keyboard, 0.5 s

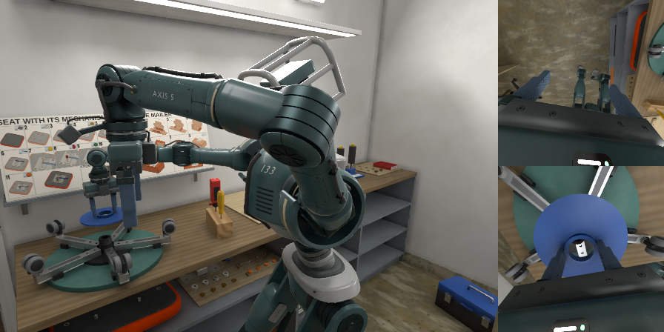R -529 450 1045, 2 100 0, 79 -2 61, 57. L -205 206 508, 0 100 0, -28 0 96, 110. Base. Camera 1408, 0 25 97, 100 -1 0

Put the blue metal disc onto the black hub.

R> a5 f61 s15 x10
